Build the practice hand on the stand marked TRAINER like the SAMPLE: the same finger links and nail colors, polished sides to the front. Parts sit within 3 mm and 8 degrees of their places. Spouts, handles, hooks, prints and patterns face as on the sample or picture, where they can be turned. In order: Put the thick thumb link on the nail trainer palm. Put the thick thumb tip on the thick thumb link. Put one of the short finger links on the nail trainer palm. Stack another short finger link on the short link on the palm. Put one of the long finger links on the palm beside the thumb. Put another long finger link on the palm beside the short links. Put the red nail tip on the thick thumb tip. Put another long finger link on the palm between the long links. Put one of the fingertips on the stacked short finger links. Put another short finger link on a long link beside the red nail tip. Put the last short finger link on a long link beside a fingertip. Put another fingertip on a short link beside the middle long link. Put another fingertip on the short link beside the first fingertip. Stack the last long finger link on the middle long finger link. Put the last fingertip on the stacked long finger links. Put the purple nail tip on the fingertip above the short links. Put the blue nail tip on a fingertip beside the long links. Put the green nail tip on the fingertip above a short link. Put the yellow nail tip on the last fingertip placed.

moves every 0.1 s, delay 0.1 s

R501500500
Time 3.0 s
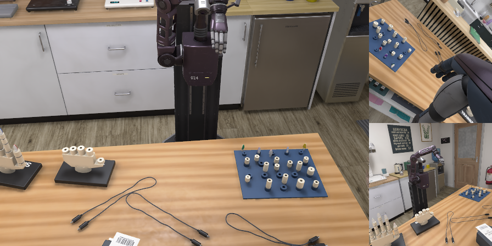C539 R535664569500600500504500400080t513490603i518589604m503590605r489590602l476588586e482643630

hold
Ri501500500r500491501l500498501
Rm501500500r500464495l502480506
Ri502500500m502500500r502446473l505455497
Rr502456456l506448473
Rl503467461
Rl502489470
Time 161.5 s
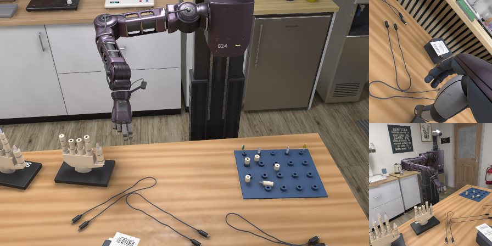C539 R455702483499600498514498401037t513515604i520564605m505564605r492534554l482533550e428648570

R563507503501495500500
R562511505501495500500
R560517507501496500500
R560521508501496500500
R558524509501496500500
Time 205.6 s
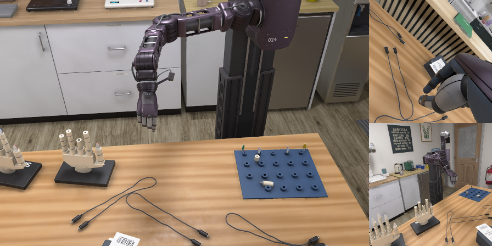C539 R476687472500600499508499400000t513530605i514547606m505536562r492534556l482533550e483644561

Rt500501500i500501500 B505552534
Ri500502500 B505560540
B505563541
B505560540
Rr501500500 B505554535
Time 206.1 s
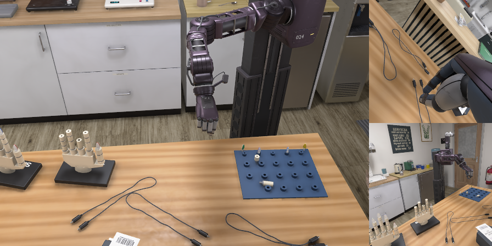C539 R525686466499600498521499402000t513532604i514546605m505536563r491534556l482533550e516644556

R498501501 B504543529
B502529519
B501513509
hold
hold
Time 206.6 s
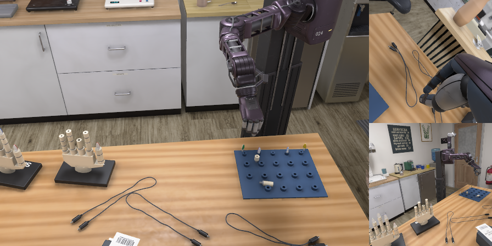C539 R553686466499600498528499404000t513532604i514546605m505536563r492534556l482533550e541644554

hold
hold
hold
hold
hold
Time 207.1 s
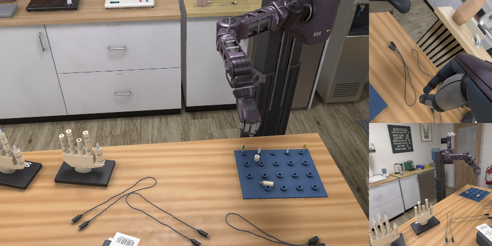C539 R551686465499600498528499404000t513532604i514546605m505536563r492534556l482533550e540644555

hold
hold
hold
R504508502500502500500
R506519503500504500500
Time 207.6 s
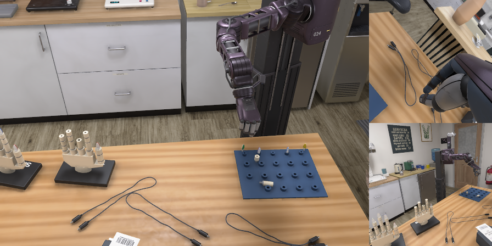C539 R551686465499600498528499404000t513532604i514546605m505536563r492534556l482533550e540644555

R510535505501507500500
R512545506501509500500
R515554507501511500500
R516559507500512500500
R517561508500514500500
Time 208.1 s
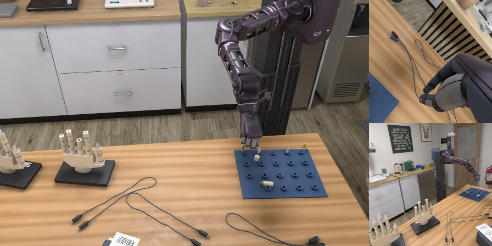C539 R556705467499600500515500401000t513532604i514546605m505536563r492534556l482533550e540646555

R517561508500515499500
R516559508500515499500
R515556508500515499500
R512547506500513500500
R510538505500511500500
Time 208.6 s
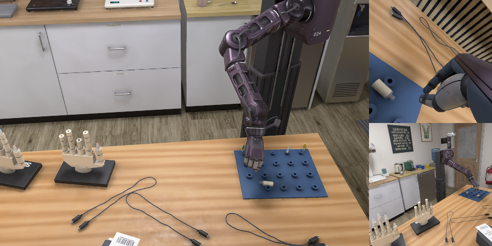C539 R563733471500600500492500400000t513532604i514546605m505536563r492534556l482533550e544655550

R507528503500507500500
R504520503500504500500
R502511502
hold
hold
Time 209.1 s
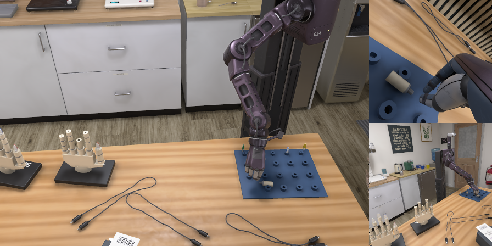C539 R565744472500600500483500401000t513532604i514546605m505536563r492534556l482533550e549662547

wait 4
R500498500
hold
hold
hold
R502506500
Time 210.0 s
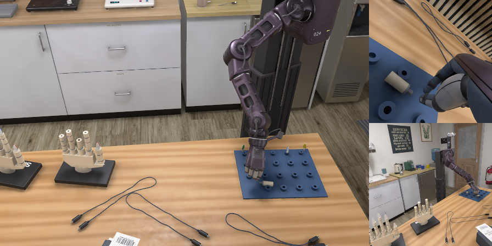C539 R565744472500600500483500401000t513532604i514546605m505536563r492534556l482533550e549662547

R502513500
R503516500
R502513500
R504508500
R506505500
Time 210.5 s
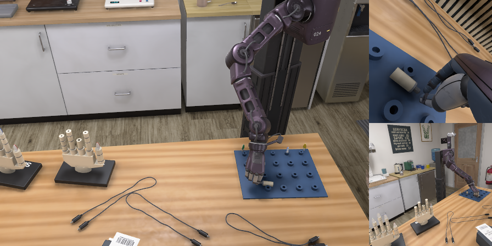C539 R565749471500600501483501401000t513532604i514546605m505536563r492534556l482533550e551665546

R508502500
R509500500
R510499500
R509498499
R506493500
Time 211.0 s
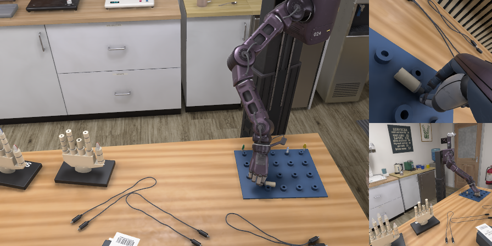C539 R569750471500600500483500401000t513532604i514546605m505536563r492534556l482533550e552667546

R502487501
R499485501
R499487501
R500491501
hold
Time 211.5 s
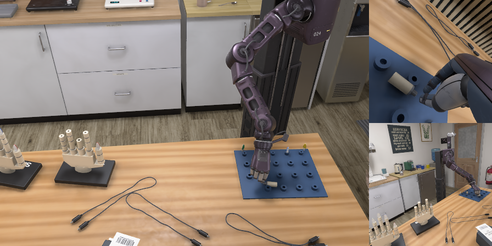C539 R569745470500600500483500401000t513532604i514546605m505536563r492534556l482533550e551665546

hold
hold
R503499501500500503500t500494500i499507500
R505497501501500507500t500488500i499513500e505499494
R509495501501500513500
R511494501502500517500
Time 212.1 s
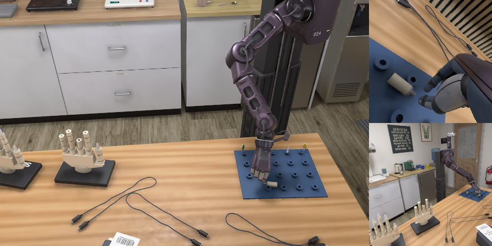C539 R570744471497600501483500401004t513527604i513552605m505536563r492534556l482533550e551664546

R513494500503499520500
R513495499504499521500
R513497499504499522500t500499500
R513498498503499522500
R513499498503499522500
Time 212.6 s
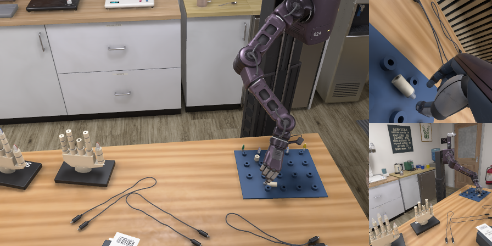C539 R574742470467594505484500401015t513520604i513559605m505536563r492534556l482533550e558667540

R514500498503499522500
R515500498503498522500
R515499498502498520500
R513499499501499517500
R511500500500499514500
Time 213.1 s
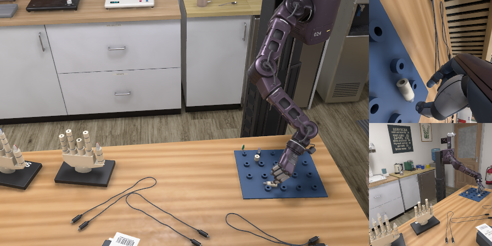C539 R579741469437577508487500401016t513520604i513559605m505536563r492534556l482533550e572673535

R508503501500499510500
R505506501500499506500
hold
hold
hold
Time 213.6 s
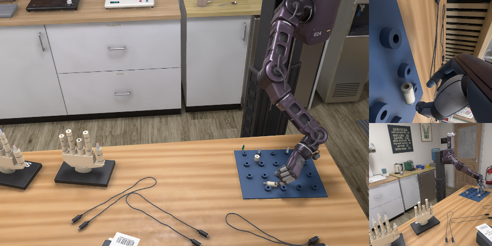C539 R582743469426567507488498401016t513520604i513559605m505536563r492534556l482533550e580677533

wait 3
R500500502
hold
hold
R500499501
hold
hold
R500504500
R500510500
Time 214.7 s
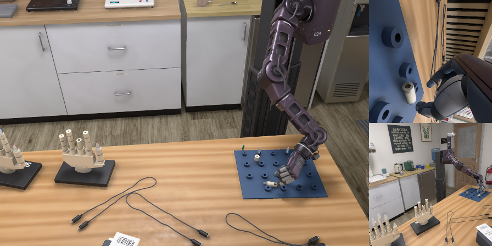C539 R582743469426567507488498401016t513520604i513559605m505536563r492534556l482533550e580677533

R501514501
R501515501
R501513501
R501510501
hold
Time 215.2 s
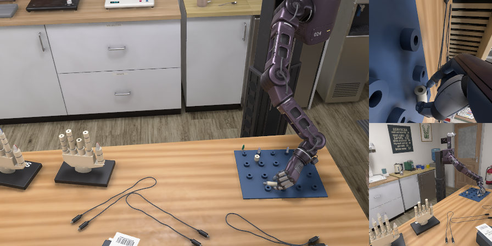C539 R582749468426567507488498401016t513520604i513559605m505536563r492534556l482533550e583680534

R501501501
hold
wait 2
Rt500505500i500495500
hold
Rt500505500i500495500
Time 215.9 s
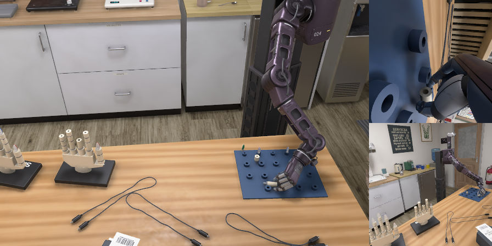C539 R582750468426567507488498401012t513522604i513557605m505536563r492534556l482533550e584681534

Rt500504500i500495500
Rt500504500i500495500
Rt500504500i501495500
Rt500502499i500497499
Rt500504498i500495498m500500498r500500498l500500498
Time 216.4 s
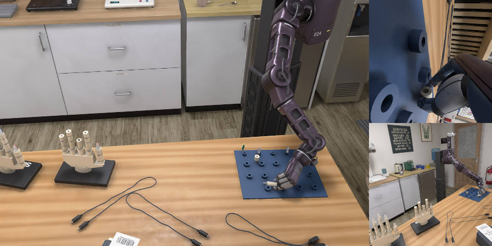C539 R582750468426567507488498401006t513526605i513552606m505536563r492534556l482533550e584681534

Rt500506498i500494498m500500497
Ri501494499r500500497
Rm500500497l500501498
hold
Rm500500498r499501498
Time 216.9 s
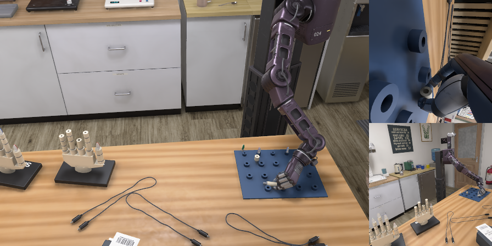C539 R582750468426567507488498401005t513526604i513551606m505537559r492534553l482534547e584681534

hold
R500496501
R500492501
R500489501
R500488502
R500489502
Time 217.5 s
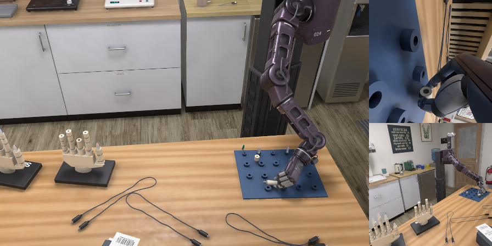C539 R582748468426567507488498401005t513526604i513551606m505537558r491535551l482534547e583680534

R500490501
hold
hold
hold
R501494501499501499500e498494498
R501490501499500497500
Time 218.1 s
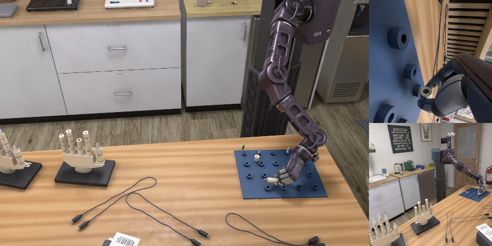C539 R582745468426567507488498401005t513526604i513551606m505537558r491535551l482534547e581678533

R502488501499500493500
R502490501499499488500t502506499
R502490500498499483500
R502490500497499481500
R502491500497499479500
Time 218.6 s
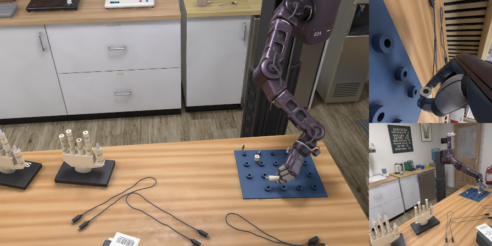C539 R583741468436576506489498401005t514526605i513551606m505537558r491535551l482534547e574674534

R502492500497499479500
R501493500497499479500
R501494500497499479500
R501495500497499479500t499506499
R501495500497498479500
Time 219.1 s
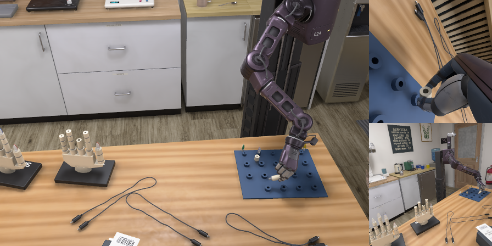C539 R584738467465594501489497401005t514526605i513551606m505537558r491535551l482534547e563668538

R500495500497498479500
R499496500497498479500
R499497500497499479500
R500497501497498479500
R500497501498498479500
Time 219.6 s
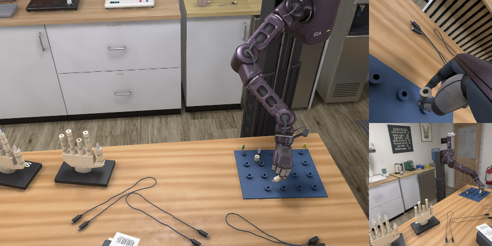C539 R585737467498600496491496401005t513526605i513551606m505537558r491535551l482534547e554664543

R500497500498498479500
R500497500498498479500
R501496500497497480500
R501496501498497483500
R501496500498498487500
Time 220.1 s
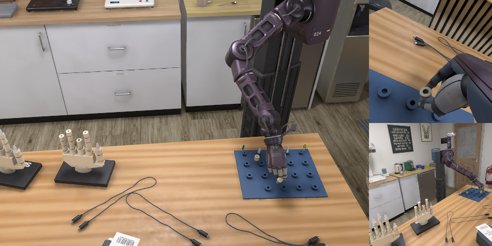C539 R586736467531595493493495400005t513526605i513551606m505537558r491535551l482534547e550662546

R501498500499499489500
R502498500499500489500
R503498500499499487500
R503496500498498485500
R502496500498498485500
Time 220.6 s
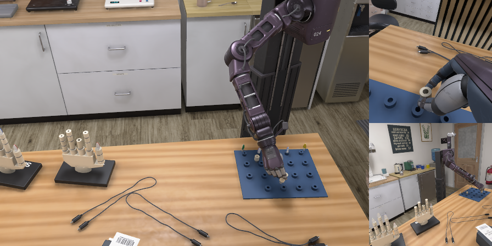C539 R587735466549587492494494400005t513526605i513551606m505537558r491535551l482534547e550664547

R502497500498498488500e503521508
R502501500498499492500
R502505500499499495500
hold
R501502500500500499500
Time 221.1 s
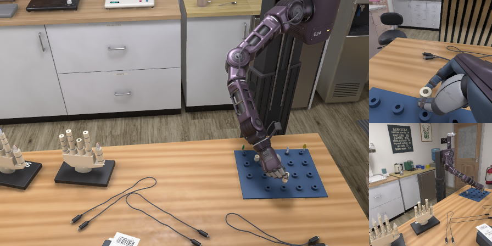C539 R588735465564576491495493400005t513526605i513551606m505537558r491535551l482534547e550674551

hold
R501499501
hold
Rt502506498
R501502500
R501507500501500498500
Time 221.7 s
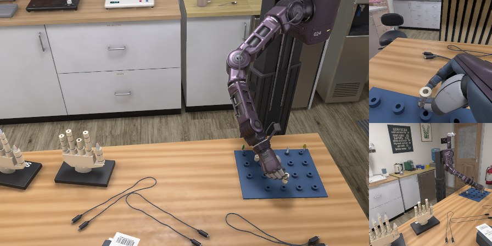C539 R588735465565576491495493400005t513526605i513551606m505537558r491535551l482534547e551675551

R502510501502500497500
R502510501
R501507501e506512501
R501505501t499506499
R501504502
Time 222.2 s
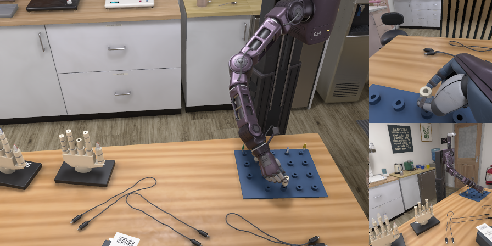C539 R588739465567574493495495400005t514526605i513551606m505537558r491535551l482534547e554679551

R501501501
hold
hold
R501497501
R501494501
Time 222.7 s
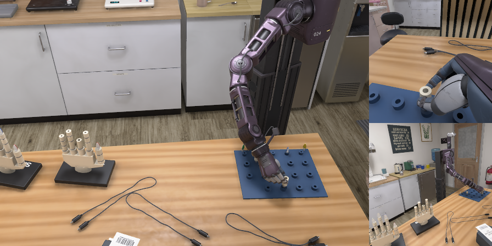C539 R588740465567574493495495400005t514526605i513551606m505537558r491535551l482534547e554680551

R501492501
R501492501
hold
hold
hold
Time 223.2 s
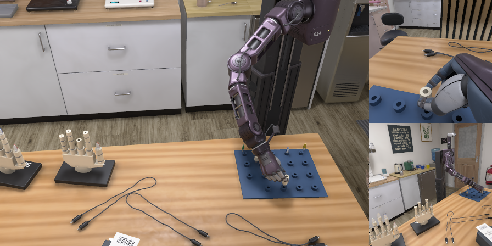C539 R588737465566574493495495400005t513526605i513551606m505537558r491535551l482534547e553678552

R501502500499500499500
R501504500
R501506501499500499500
R501505501
R501504501
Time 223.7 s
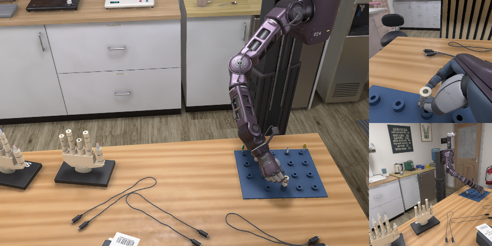C539 R588739465567573492495494400005t513526605i513551606m505537558r491535551l482534547e554680552

R501502500
R501501501
hold
hold
hold
R501501501
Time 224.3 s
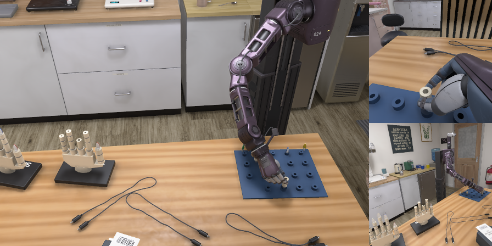C539 R588740465567573492495494400005t513526605i513551606m505537558r491535551l482534547e555681552

R501502501
R501503501
R501503500
hold
hold
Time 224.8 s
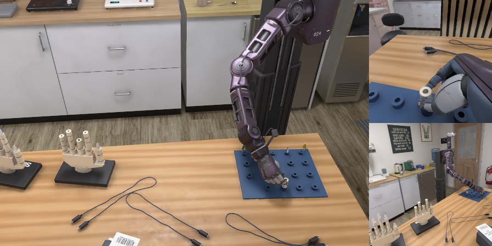C539 R588742465567573492495494400005t513526605i513551606m505537558r491535551l482534547e556682552

hold
Rt501504499i501496499
Rt500501500i500499500
Rt500499500i500501500
Rt500497500i500503500
Rt500495500i500505500
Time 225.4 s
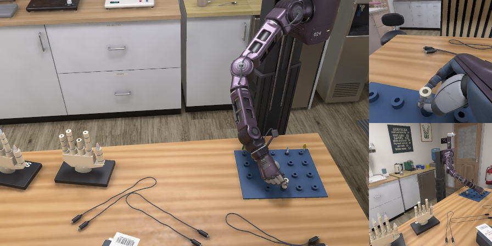C539 R588742465567573492495494400007t513525605i513552606m505537558r491535551l482534547e556683552

Rt500492499i499509499m500500502r500500502l500500501
Rt500495499i499506499
hold
Rt500501500m500500502r500500502l500500501
Rt500501500l500500501
Rm500500502
Ri500499500m500500502r500500501
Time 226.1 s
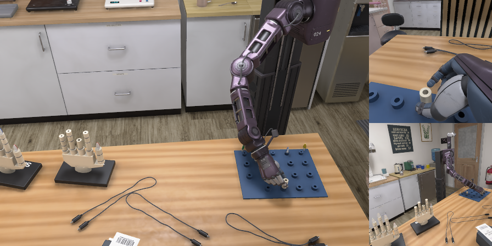C539 R588742465567573492495494400017t513519604i512560605m505536561r491535554l481534548e556683552

R501498501l501500501
R501493502
R501487502r500499501
R500484501l500499501
R501486501
R501491501
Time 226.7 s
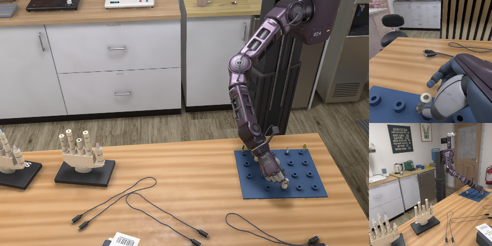C539 R588737465567573492495494400016t513519604i513560605m505536562r491534556l482533550e553680552

hold
hold
hold
R501498500501500503500
R502497500501501506500
R503496500501501510500
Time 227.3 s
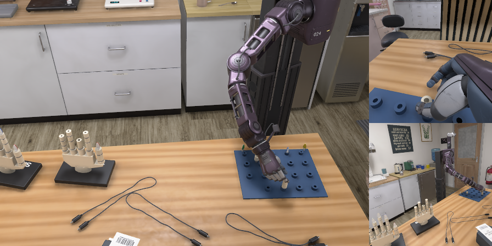C539 R588736465567574492495494400016t513519604i513560605m505536562r491534556l482533550e552678552

R503496501502502514500
R503496501503502516500
R502496501503502516500
R502497502503502515500
R502498502503502517500
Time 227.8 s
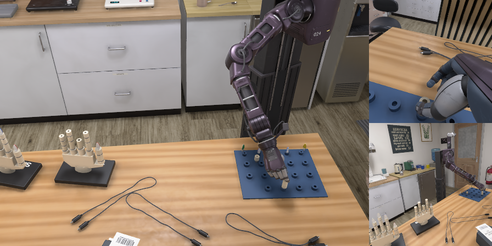C539 R588735465550586493493496400016t513519604i513560605m505536562r491534556l482533550e551665547

R503498502503502519500
R503498501503502521500
R503497500502502520500
R503498500502502518500
R503498500502502516500
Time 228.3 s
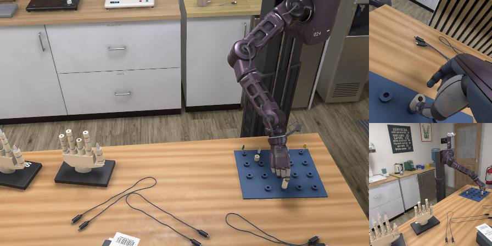C539 R588735465523597497491499400016t513519604i513560605m505536562r491534556l482533550e553661543

R503498501503501514500
R502499501502501511500
R502499501502500508500
R501499501501500505500
R501499501
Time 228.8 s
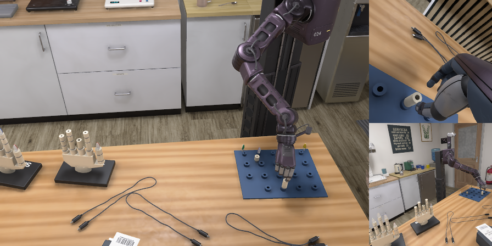C539 R588734465502600500489500401016t513519604i513560605m505536562r491534556l482533550e556662541

hold
hold
Rt500499500i500501500
Rt500494501i501508501m499501508
Rt500484502i501517502m498508526
Rt500476500i504524500m498532539
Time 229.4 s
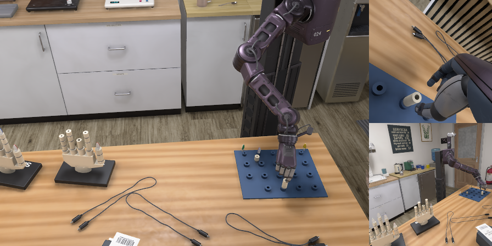C539 R588734465500600500489500401022t513516605i513564606m505536567r491534556l482533550e556663540

Rt500477498i506520498m499549533
Rt500485497i506513497m501539517
Rm502523502
Rm502511500
Rm501507500
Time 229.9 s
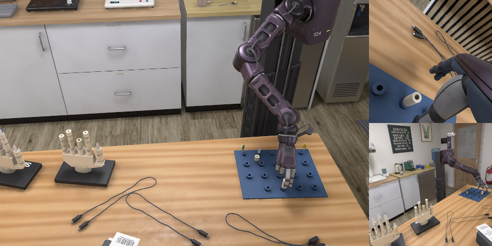C539 R588734465500600500489500401080t513490603i519587605m505584605r491534556l482533550e556663540

hold
hold
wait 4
R502499501497501501500t500513502i500491501m500492500
R503499501493501501500t500517502i500488501m500488500
R505498502488501501500t500515501i500490500m500489500
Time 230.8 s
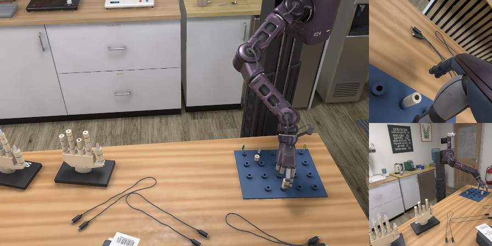C539 R589734465499600498489498401076t513496604i520582606m505585605r491534556l482533550e556663540

R506498502485501502500t500510500m500488500
R507498502484501502500t500510500i500494499m500488500
R507498501485500502500t500506500i500490500m500488500
R507498501489499501500t500506500i500489500m500495500
R505498502494498500500i500496500m500495500
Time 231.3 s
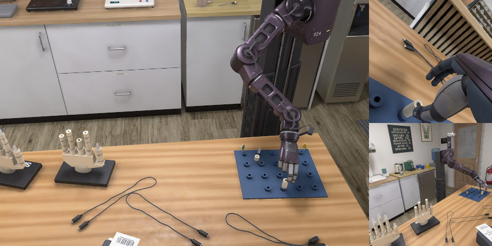C539 R591733464497597476488476404043t513512605i520569606m505567606r491534556l482533550e555665543

R501499502502498500500t500500499m500499500
R497498501509498499500t500503499i500498499m500496499r500500498l501500499
R495499500514499499500t500499500i500499500m500499500r501500500l501500500
R494500500516500498500t500504500i500497500m500498500r500500499l500500499
R495501501515501498500t500500501i500499500m500501500r500500501l500500501e506492492
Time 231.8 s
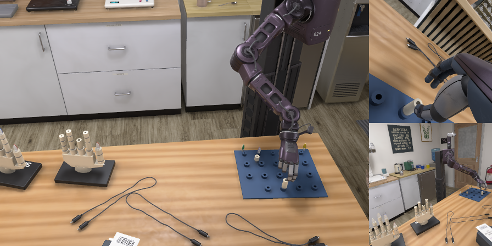C539 R590733465498599485490485402036t513515604i520565605m505563605r492533555l482533550e554664543

R495502501512501499500
R497506501508501499500t500499500m500501500
R499509501
R500507501502500500500
hold
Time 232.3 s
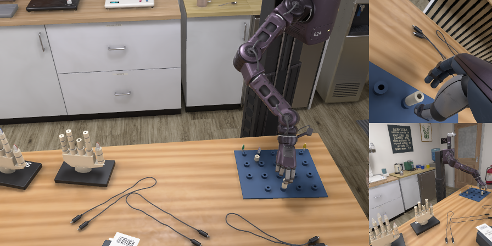C539 R589736465500600500489500401036t513515605i520563605m505564605r492533556l482533550e557662540

hold
hold
R501506500t500512500i500489500m500488500
R501513500
R502517500t500512500i500488500m500488500
R501514500t500504499i500498500m500498499l500500499
